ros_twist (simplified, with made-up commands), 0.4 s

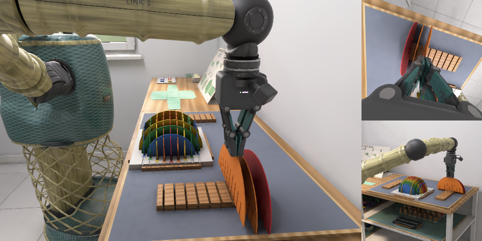R 792 -469 149, 0 0 -100, -96 -29 0, 2. Camera 781 -879 364, -22 90 -38, 97 24 -1

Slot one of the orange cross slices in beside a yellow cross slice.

twist: {linear: {x: -0.080, y: 0.072, z: 0.217}, angular: {x: -0.01, y: 0.00, z: 0.66}}
gripper: {position: 0.000}
